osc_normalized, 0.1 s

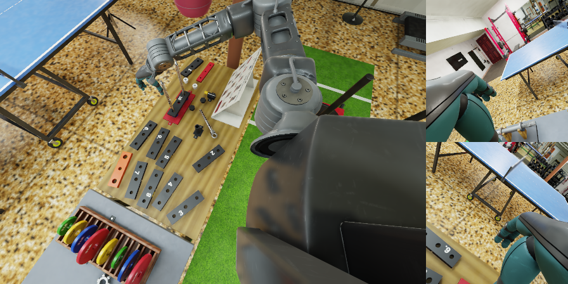R 478 -515 321, -1 0 -100, 96 -28 -1, 78, tips 15 0 124, 23 94 126, 6 93 126, -10 41 66. L 499 341 505, 39 -1 -92, -92 0 -39, 96, tips 15 12 123, 21 -106 124, 4 -106 125, -13 -107 122. Base. Head -85 68. Camera 165 -57 889, 3 -37 -93, -100 -9 0

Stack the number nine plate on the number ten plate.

[0.034, 0.114, -0.089, -0.002, -0.011, 0.012, -0.64, 0.000, 0.000, 0.000, 0.000, 0.000, 0.000, 0.000, 0.000, 0.000, 0.000, 0.000, 0.000, 0.000, 0.000, 0.000, 0.000, 0.000, 0.000, -1.00, 0.000, 0.000, 0.000, 0.000, 0.000, 0.000, 0.000, 0.000, 0.000, 0.000, 0.000, 0.000, 0.000, 0.000, 0.000, 0.000, 0.000]
